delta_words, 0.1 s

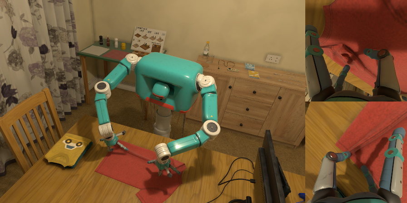R -174 1014 961, 13 93 35, -35 37 -86, 40, tips 0 -27 123, 94 0 110, 0 27 123, -94 0 110. L 134 1002 793, 13 95 30, -35 32 -88, 50, tips 0 32 123, 96 0 108, 0 -32 123, -90 0 114. Base. Camera 1056, 4 56 83, 100 -7 0

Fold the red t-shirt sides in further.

R left 5 up 10 near 12 tipnear 4 tipleft 1 close 1t500500500i502500498m500500500r498500498 L left 4 up 9 near 12 tipnear 3 tipleft 1 open 1t500500500i500500500m500500500r497500497 B500500500
